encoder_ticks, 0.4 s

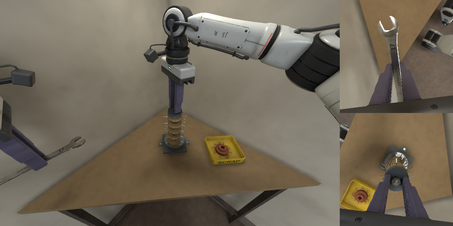R joints 107 17 -91 72 -76 98 -54, 525 -83 227, 0 0 -100, 95 33 0, 27. L joints 138 64 -120 120 114 -93 -1, 359 290 221, 0 0 -100, -80 -60 0, 17. Torso joints 327. Base. Camera 155 -12 506, 76 -11 -64, -14 -99 0
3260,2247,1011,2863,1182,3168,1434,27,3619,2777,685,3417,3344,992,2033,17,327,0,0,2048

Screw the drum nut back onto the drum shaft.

3233,2247,1055,2862,1148,3194,826,27,3619,2777,685,3417,3344,991,2033,0,327,0,0,2048
